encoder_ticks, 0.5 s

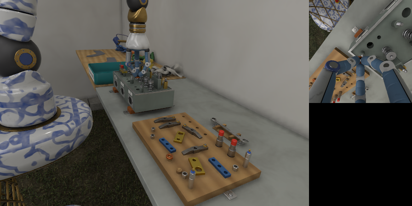R joints -33 12 -18 117 4 52 -1, 425 107 153, 1 -1 -100, 97 24 0, 4, tips 0 -10 147, 8 5 147, -10 5 146. Torso joints 515. Base. Camera 163 -577 354, 41 82 -41, 90 -43 4
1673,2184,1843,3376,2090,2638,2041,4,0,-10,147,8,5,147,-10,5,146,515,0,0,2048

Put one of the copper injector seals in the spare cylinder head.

1537,2291,1859,3241,2125,2667,2261,0,0,-5,145,2,2,143,-4,2,143,514,0,0,2048
